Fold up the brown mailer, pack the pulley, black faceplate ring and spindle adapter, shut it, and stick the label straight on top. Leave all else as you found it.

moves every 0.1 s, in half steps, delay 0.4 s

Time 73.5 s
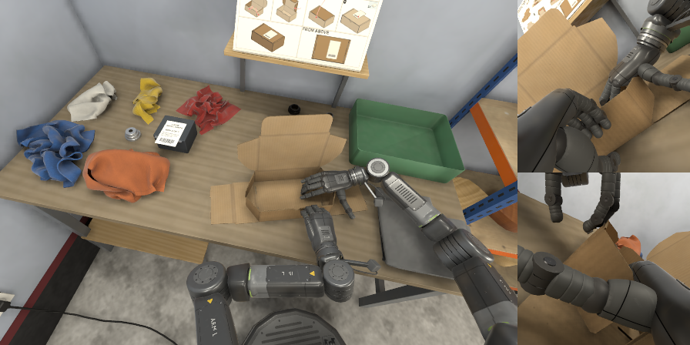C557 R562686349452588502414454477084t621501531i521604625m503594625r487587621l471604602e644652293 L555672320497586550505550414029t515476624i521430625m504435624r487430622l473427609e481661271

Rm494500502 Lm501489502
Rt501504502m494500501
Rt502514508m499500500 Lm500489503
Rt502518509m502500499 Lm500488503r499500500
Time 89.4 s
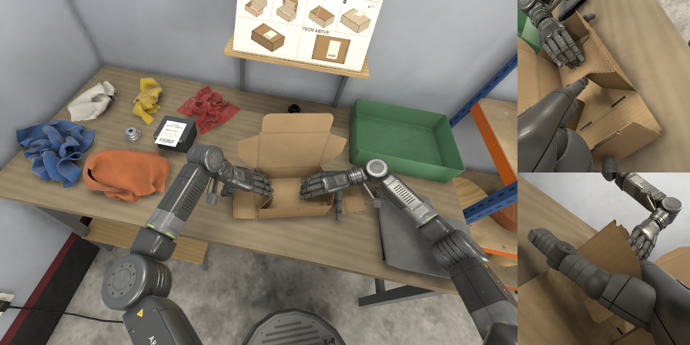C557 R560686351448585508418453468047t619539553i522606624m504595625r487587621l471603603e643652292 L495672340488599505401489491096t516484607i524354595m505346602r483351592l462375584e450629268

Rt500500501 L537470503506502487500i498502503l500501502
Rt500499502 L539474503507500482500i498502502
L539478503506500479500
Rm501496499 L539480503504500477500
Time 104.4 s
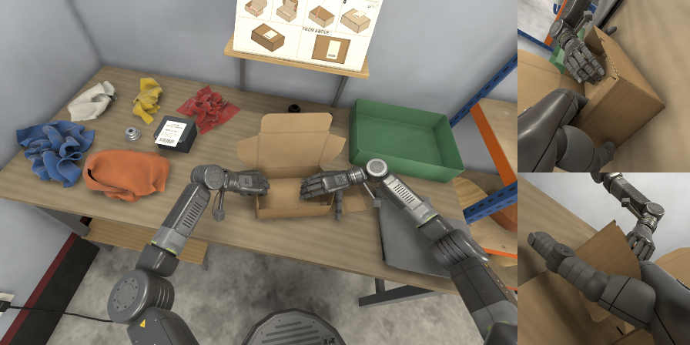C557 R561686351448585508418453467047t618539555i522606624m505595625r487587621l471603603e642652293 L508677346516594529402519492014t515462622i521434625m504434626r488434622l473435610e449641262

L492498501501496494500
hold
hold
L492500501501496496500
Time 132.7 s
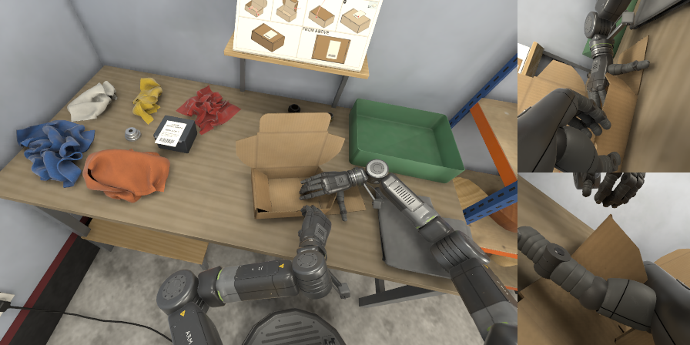C557 R561686350447584508419452467062t622524541i522606624m500595627r487587621l471603603e643653292 L546666312482587545438526426031t515476625i521430626m504430625r487429621l473427609e467659264

Rt501500499m502499498 L496502523
R493522497496500501500m498497499 L497500517
R490522500498500502500t501501497m494494501
R488522500499500504500t500502494m494493503 Lr500498501
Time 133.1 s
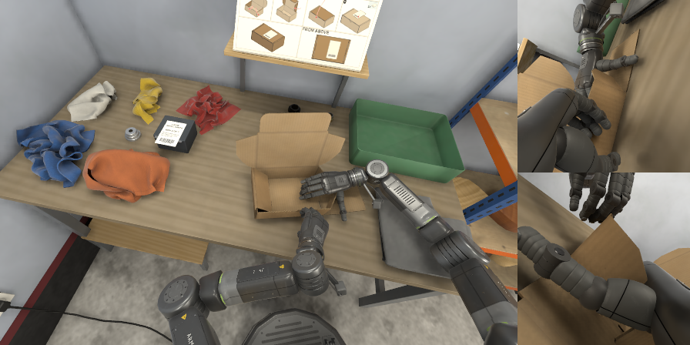C557 R561686351447584509419452468063t622524541i522606624m506596625r487587621l471603603e643653292 L547673315482587545438526426031t515476625i521430626m504430625r487430621l473427609e467661262

R488522500498500502500t500502493m494494503
Rt500502494m496495503
R494524499496500501500m499498502 Lr500498500
Rt500502498m503499501
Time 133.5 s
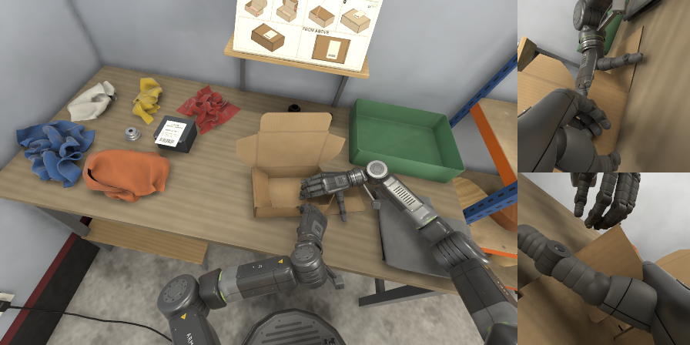C557 R560686351447584510419452467062t623524540i522606624m506595624r487587621l471603603e643653292 L547673318482587545438526426031t515476625i521430626m504430625r487431621l473428609e467661263

Rt500502499m506501499
hold
Lr500499500
Lr499500500
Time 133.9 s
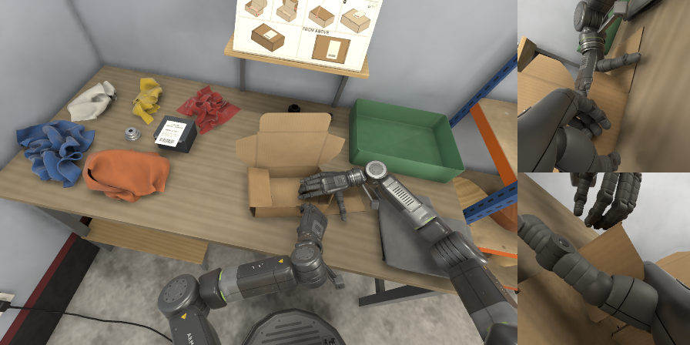C557 R559686351445583511419451466059t623526533i522606624m500593627r487587621l471603603e642654292 L547673318482587545438526426031t515476625i521430626m504430625r488430622l473428609e467661263

Rt500496502m500498499l497500500 L498498500r499500500
Rt500493505m499497499
Rt500494507m499496499
Rm499495499 Lr501500500
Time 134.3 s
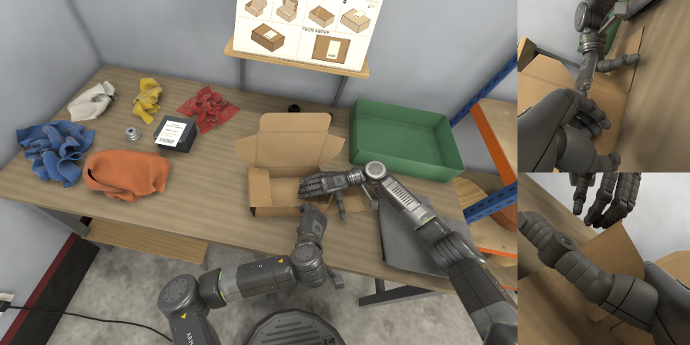C557 R559686352445583511419451467058t623528532i522606624m504596626r487587621l471603603e642654292 L547673318482587545438526426031t515476625i521430626m504430625r488429622l473428609e467661263

Rt500501501m500495500 L498500500
Rt500505498m500495501
Rt497516500m501496502 L498500500
Rt494526506m502496503
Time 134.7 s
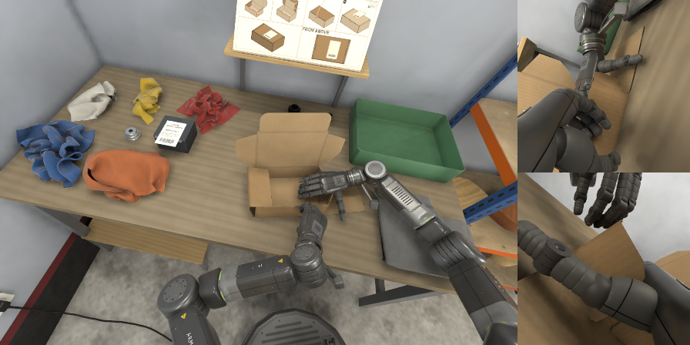C557 R559687352445583511419451467063t623523536i522606624m504595625r487587621l469601604e642654292 L547673318482587545438526426031t515476625i521430626m504430625r487429622l473428609e467661263

Rt493526508m503496502
Rt493521508m503497502
Rm504498501
Rt497506503
R497522494m503499500
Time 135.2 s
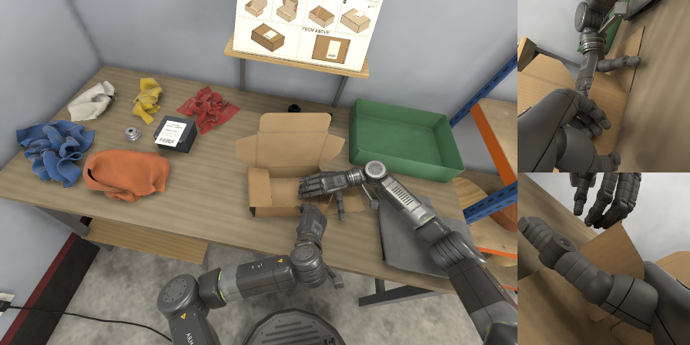C557 R559686351445583511420451467050t621535538i522606624m503594625r487587621l468601604e642654292 L546673318482587545438526426031t515476625i521430626m504430625r488429622l473428609e467661263

Rt499500503m501499499
Rt499499504m500499498
hold
Rt499508488m498499500
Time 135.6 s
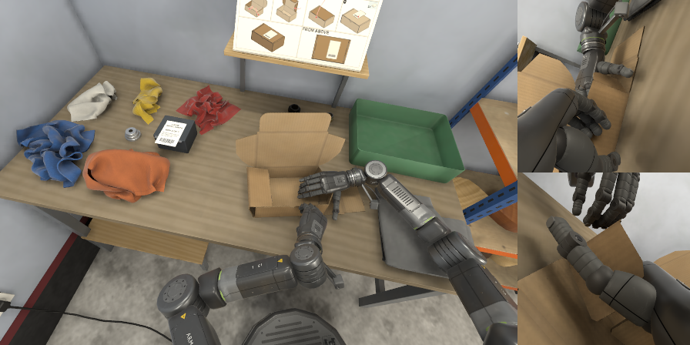C557 R559686352444582511420450467031t615554545i522606624m505594626r487587621l468601604e642654292 L546673318482587545438526426031t515476625i521430626m504430625r488429622l473428609e467661263

Rt499508489m497498501
Rt499508489m496497502
Rt497508489m497496502 L500498498
Rm499496502 L499492494
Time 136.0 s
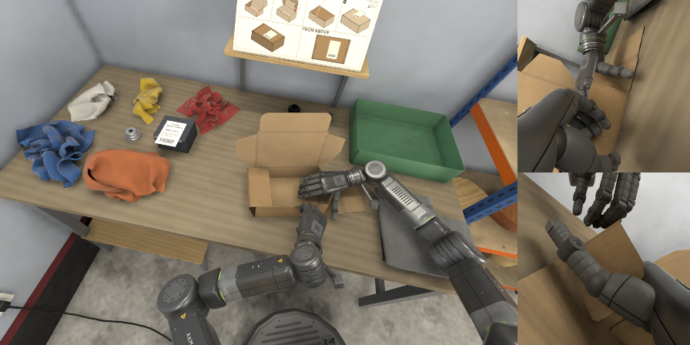C557 R559686352445583511419451467033t615553548i522606624m505596625r487587621l468602604e642654292 L546673318482587545438526426031t515476625i521430626m504430625r488429622l473428609e466661263

Rt498503497m502495501 L500488490
L500484488
L500486488
L499490492
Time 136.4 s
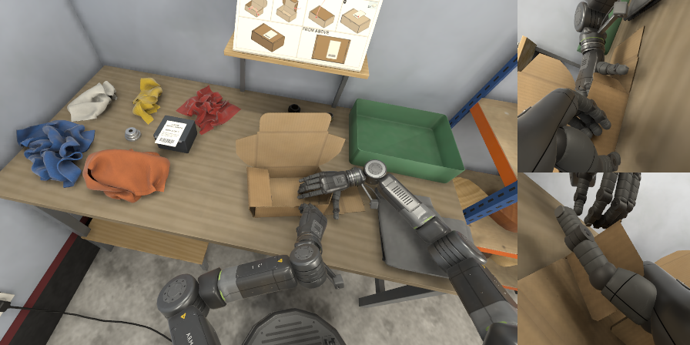C557 R559686352445583511419451467025t614560534i522606624m501595626r487587621l468602604e642654292 L546673318482587545438526426031t515476625i521430626m504430625r488429622l473428609e467661263

hold
hold
L496492499r499501500
L484458499500502500500t500505500i500495500m500495500r499495500l500495500
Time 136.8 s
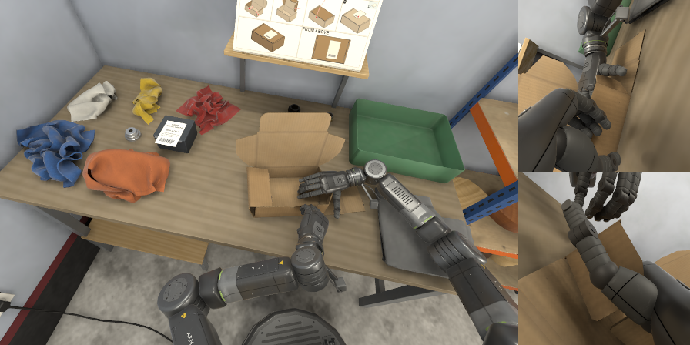C557 R559686352445583511420451467023t613563531i522606624m502595627r487587621l468602604e641654292 L547671317482587545438526426031t515476625i521430626m504430625r488429622l473428609e467660263

L464422504498508500500t500511500i500489500m500489500r500489500l500489500e469450520
L441418525497518505500t500514500i500486500m500486500r500488500l500486500
L425436546496528509500r500490500
L416462564494534511500
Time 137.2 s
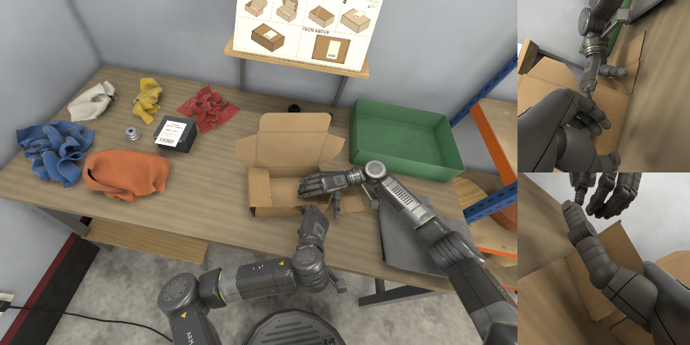C557 R559686352445583511420451467023t612563531i522606624m502595627r487587621l468602604e641654292 L546670316482587545438526426031t515476625i521430626m504430625r488429622l473428609e467660263

L415476572494538511500
L419486571494538511500
L425490566494538513500
L431496559492538514500
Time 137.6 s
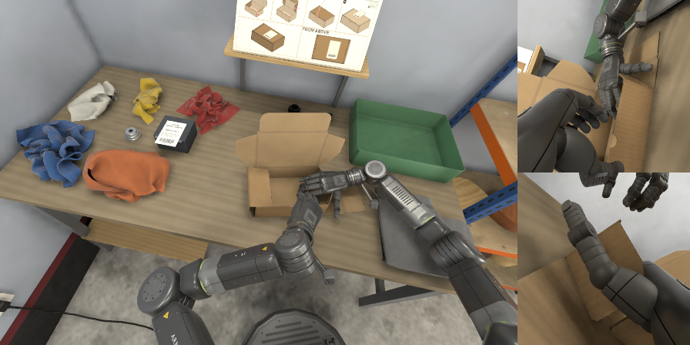C557 R559686352445583511420451467023t612563531i522606624m502595627r487587621l468602604e642654292 L539657319484588545432523431054t515487625i521418626m503419625r487419622l473415610e457649265

L439502554492540514500
L449508546492540512500
L458512538492538512500
L465522533492536514500
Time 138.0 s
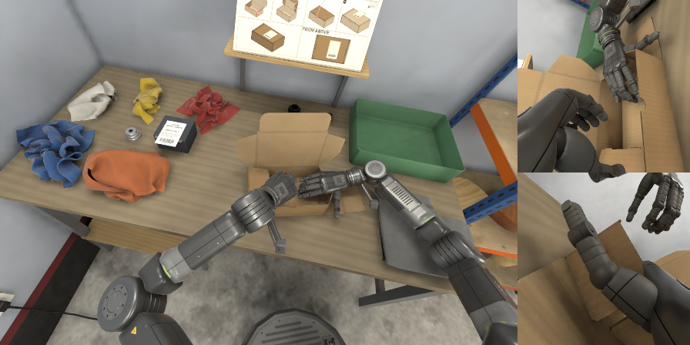C557 R559686352445583511420451467023t612563531i522606624m502595627r487587621l468602604e642654292 L521652334488588545413513452060t515491625i521416626m503416625r487415622l473413610e446638260

L472532527492534514500
L489544516496522511500
L501548508499510508500
L514544501
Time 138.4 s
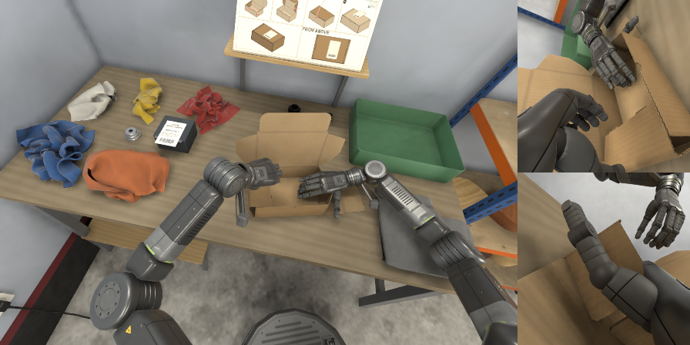C557 R559686352445583511420450467023t612563531i522606624m502595627r487587621l468602604e642654292 L510654343493590542403503476060t515491625i521416626m503416625r487415622l473413610e445634262

L522536500503502504500
L524538500503500508500i501499500
L522542500504500509500
L512540500
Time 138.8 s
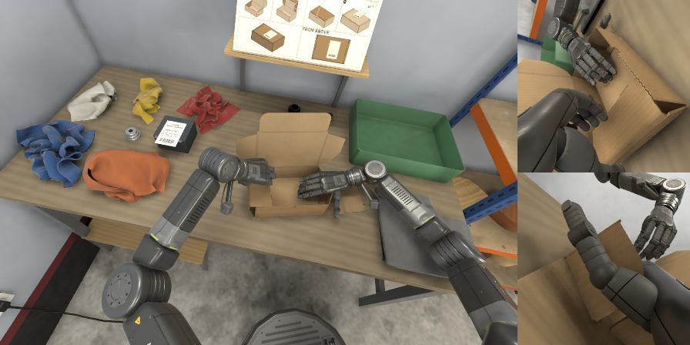C557 R559686352445583511420450467023t612563531i522606624m502595627r487587621l468602604e642654292 L507660347493591540400496492060t515491625i521416626m503416625r487415622l473413610e449635265

hold
L500518498t500497500i503495501
Lt500496500
Li504494501
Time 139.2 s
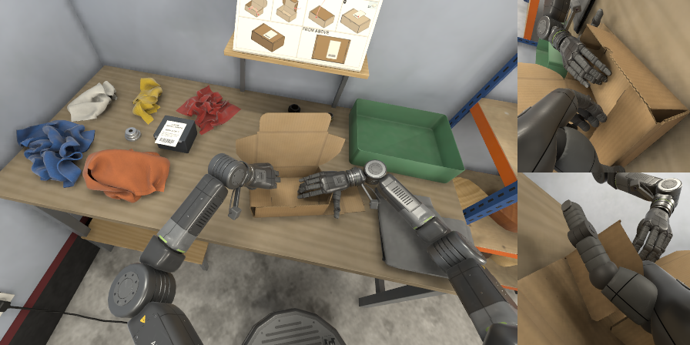C557 R559686352445583511420451467023t612563531i522606624m502595627r487587621l468602604e641654292 L511665348491590543400494493061t515493625i519417625m503416625r487415622l473413610e451637266

L498514498498500498500t500501500i502503501m501505500r500505500l500504500
L496500499499500486500i501501500
L494484499502500479500t500495500i499501500m500501500l500504500
L492486499502498479500t501479498i499505499m500502499
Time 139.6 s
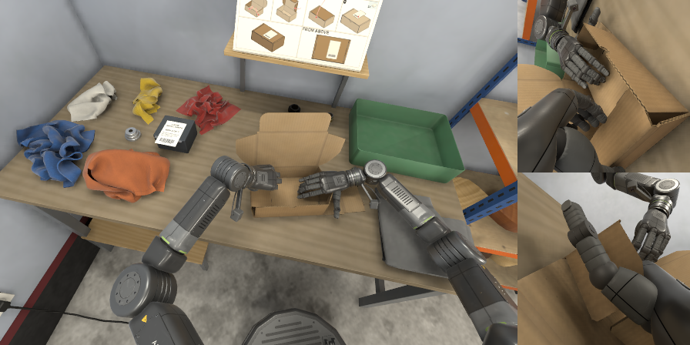C557 R559686352445583510420450467023t612563531i522606624m502594627r487587621l468602604e641654292 L512667348491589544401493493061t515493625i519419625m503416625r487415622l473413610e451638266

Lt502467495i499512499m500506499
Rt501495511m503500498 L500498500500500500500t502466494i499516499m500508499
Rm505501497 L504504499499500508500t502467494i499520498m500511498r500501500l500501500
Rt501495511m506502497 L504508499500500512500i499521498m500512498r500502500l500503500
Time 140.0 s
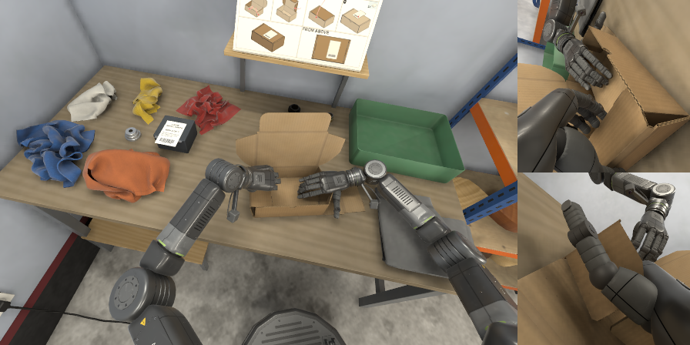C557 R559686352445583511420451467023t612563531i522606624m502595627r487587621l468602604e642654292 L512668348499590544400502493064t515494625i522415626m504417625r487420622l473417610e450640264

Rt500496509m504500498 L504510499500500510500
Rt500498505m500499501 L502508500499500506500
Rt499501499m497499502
Rt499506489m496499502
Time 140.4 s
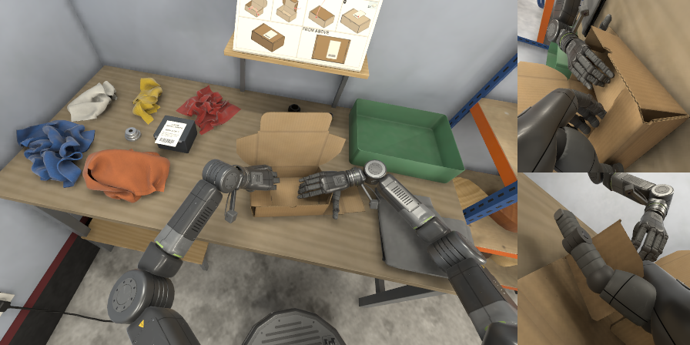C557 R559686352445583511419451467028t614558540i522606624m506596624r487587621l468602604e642654292 L511668348499590544400502492058t514488624i522414626m503417625r487420622l473418610e449640263

Rm494497503
Rt499506489m494495502 L498504500498500498500
Rt498505492m495493502 L494498501498500486500
Rt499503496m499493500 L490490502499500472500
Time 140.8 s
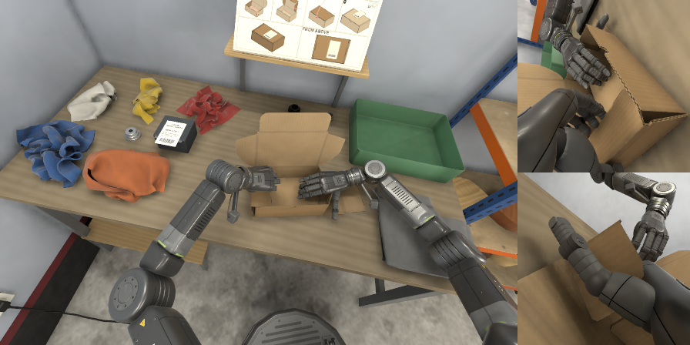C557 R559686351446583510419451467031t614555545i522606624m507596624r487587621l468602604e642654292 L511668348496589545400499493057t514488624i522416626m503417624r487422622l473420610e450640264

Rt500500503m504493499 L488486502502500463500e487520474
L492484499503500461500e489522474
L498484500502500467500
Rt500499505m504500499 L506488499502500477500
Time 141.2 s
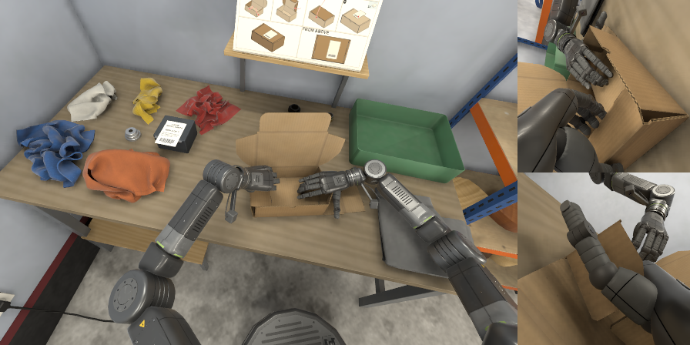C557 R559686351445583510419451467023t612563530i522606624m499595627r487587621l468602604e641654292 L511668348501590544400505493057t514488624i522415626m503417625r487422622l473420610e450641263

Rt500497508m506501500 L512492500503500491500t504466493i498518497m501510498
Rt500496510m506502500 L514496499501500504500
Rt500497508m506500500 L516500499499502516500
Rt500499503m504497500 L518504499498502525500
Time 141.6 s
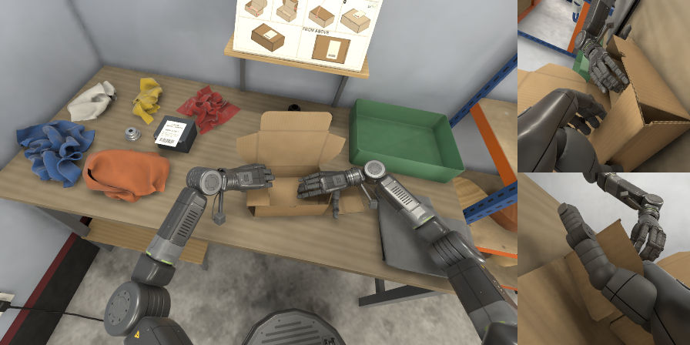C557 R558686352445583511420451467024t614561534i522606624m501594625r487587621l468602604e641654292 L509666348521587545404527493059t514491624i522416626m504418625r487422622l473420610e448645258

Rt500503497m501494501 L518510499497502531500t505465493i498516498
L516514499496502533500m500508500
L514514499496500525500
Lt500464493i499513499m501507502
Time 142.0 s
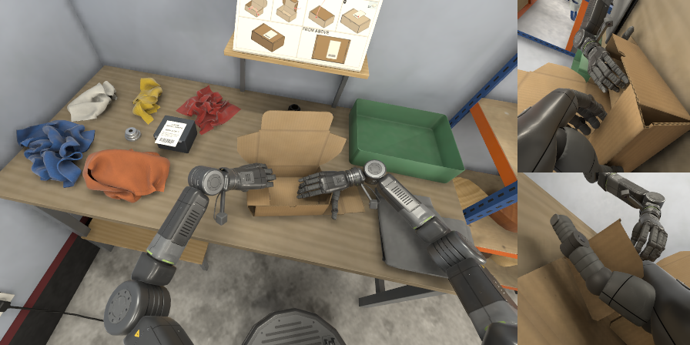C557 R558686352445583511419451467031t614557543i522606624m506598625r487587621l468602604e642654292 L510666348518587546403524492059t514491624i522417625m504419625r487422622l473420610e448644258

hold
hold
Lt498464494i500513499
L506510501494498513500t499482499i500507500m501504502
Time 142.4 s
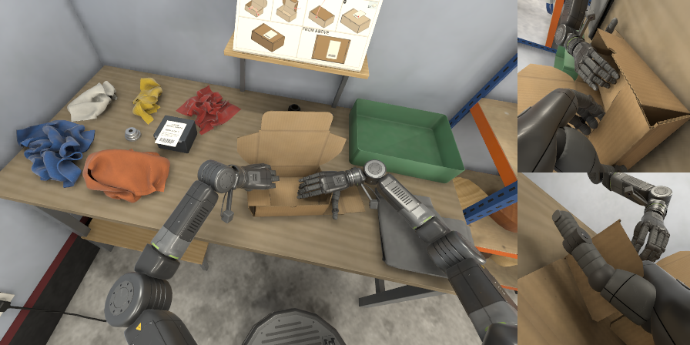C557 R558686352445583510420450467028t614558540i522606624m507597625r487587621l468602604e641654292 L511666348504588547400508494059t518493624i521418625m502419622r487422622l473420610e449640262

L496510501493498516500t501500500i499500500m500501500
L494510501493498516500t500501500i500499500m500499500r500499500l500499500
Rm497498500 L498508502495498515500t499501500i500499500m500498500r500498500l500498500
Rm494497499 L502508502496498511500t499501500i500499500m500498501r500497500l500497500
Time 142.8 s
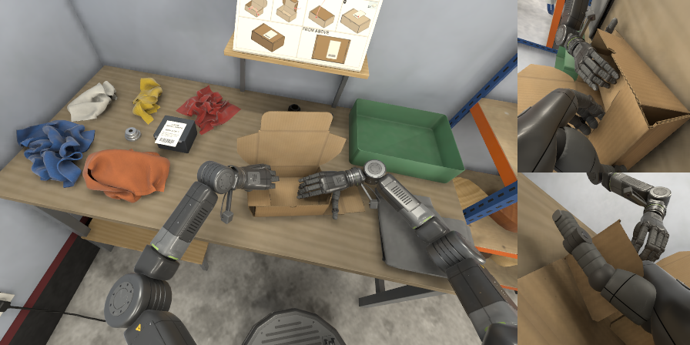C557 R558686351445583510420450467028t614559540i522606624m507597625r487587621l468602604e641654292 L510666348505588547401509494059t518492624i521418625m502419622r487422622l473420610e449641262

Rt500501501m494495499 L504508501496498503500t499501500i500498500m500497502r500496500l500497500
Rm495494498 L504506501499498492500t498505500i500492500m501491502r500487500l500489498
Rm498496499 L502502502500498480500t497508500i500489500m501484504r500485500l499486497
Rt499500502m502497500 L502494500501500469500t496508500m502484503
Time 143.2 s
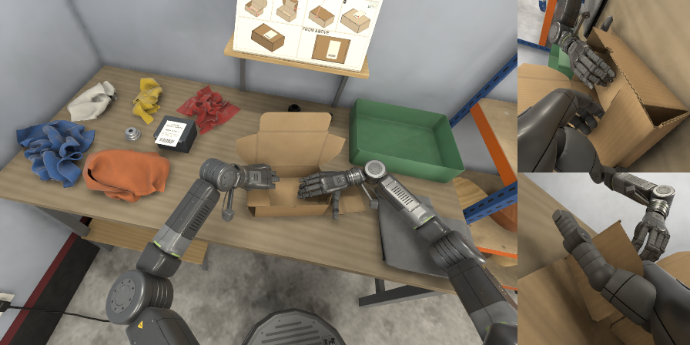C557 R559686351445583510419451467028t614559540i522606624m506596626r487587621l468602604e641654292 L510667348501589545400504494064t519496624i521416625m502418621r487421622l473420610e449640263

L500486500502500463500m501493502
L500484500502500463500t497501500m501499501r500498500
L500484500503500461500t498498500l500499500
Rt499503497m505503502 L502484500503500463500t499497500m500501500e501526482
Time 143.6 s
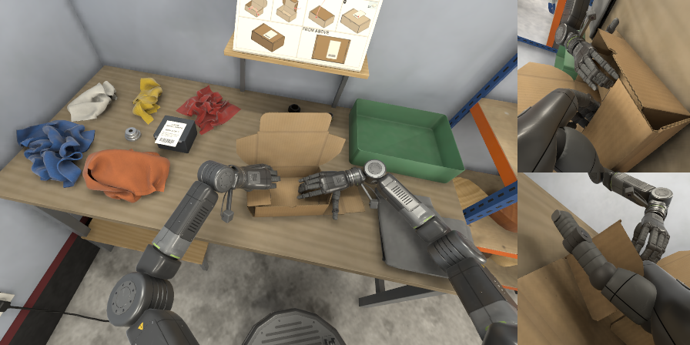C557 R559687352446583510419451467026t615558540i522606624m500592624r487587621l468602604e641654292 L511667348506589545401510493077t517502624i521409626m503410623r487409622l473409608e449641262

Rt499504494m506502502 L504484499502500465500t500496500m500501500
Rt499505493m506502502 L506486499501500473500t501496500
Rt499505493m505500501 L508490501501500482500t501495500
Rt499503497m503498501 L508494501500500490500
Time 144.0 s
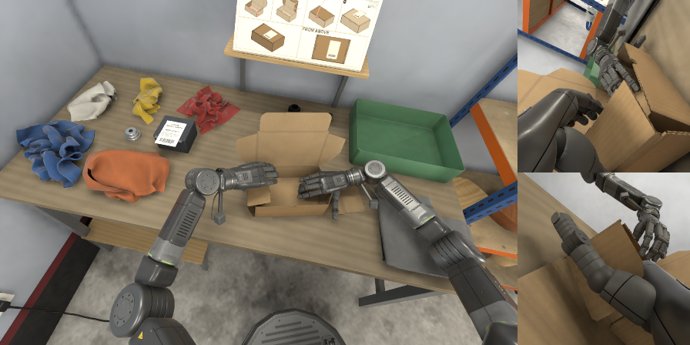C557 R559686352445583511419451467027t614558542i522606624m501593624r487587621l468602604e642654292 L512664348532583546408539494088t513507624i521405625m504403625r487404622l472404607e449647258

Rt499500502m500495500 L508496499t501495501
L508498499
hold
Lt502496501
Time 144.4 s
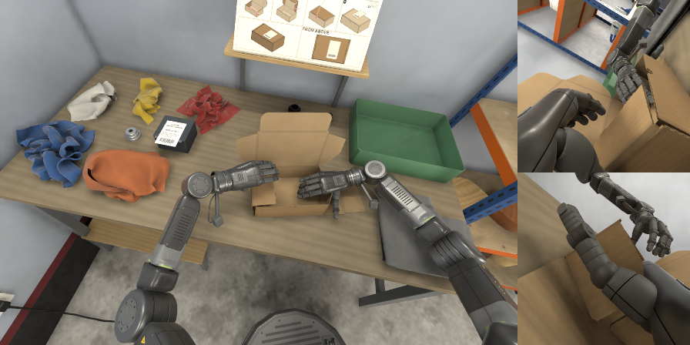C557 R559686352445583511419451467026t614561534i522606624m506597626r487587621l468602604e642654292 L513661348544576547415553494086t514505624i521405625m504404625r487404622l472404607e450652255

hold
hold
L498500498500500502500t501498500i500505500m500505500r500504500l500505502
L495502497501500504500
